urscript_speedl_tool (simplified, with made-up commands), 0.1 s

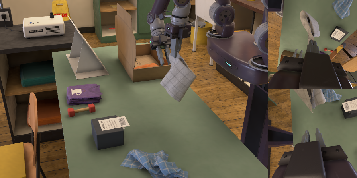R 139 578 1365, 19 71 -68, -97 1 -26, 24. L 160 481 1219, -8 100 -2, -85 -8 -52, 2. Base. Camera 815, 0 47 89, 100 1 0

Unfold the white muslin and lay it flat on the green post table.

right: speedl(in_tool([0.000, 0.000, 0.000, 0.00, 0.00, 0.00]), a=5)
right: rq_move(191)
left: speedl(in_tool([0.000, 0.000, 0.000, 0.00, 0.00, 0.00]), a=5)
left: rq_move(253)
set_base([0.000, 0.000, 0.00])
